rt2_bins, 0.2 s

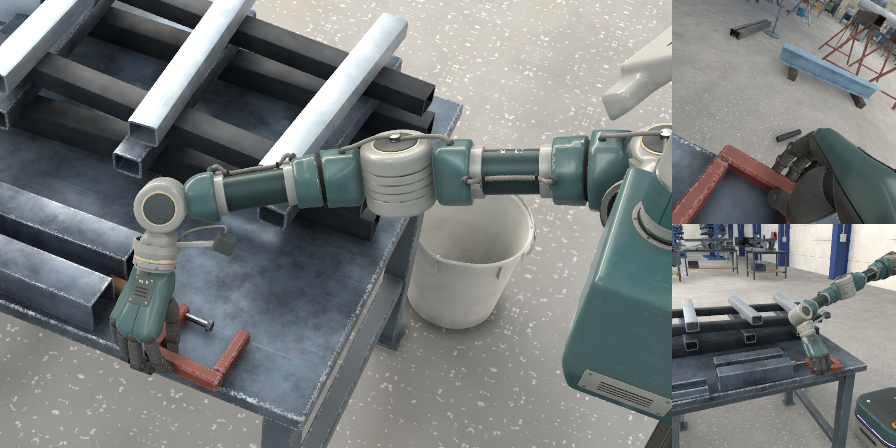R 615 129 678, -21 -1 -98, 3 100 -2, 14, tips 17 31 124, 25 59 125, 3 60 125, -13 60 121, -28 56 109. Camera 158 906 1923, 20 -66 -73, -92 -37 9

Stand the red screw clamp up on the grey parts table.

0 124 128 129 128 128 128 254 128 128 128 128 128 128 128 129 129 128 128 128 128 128 128
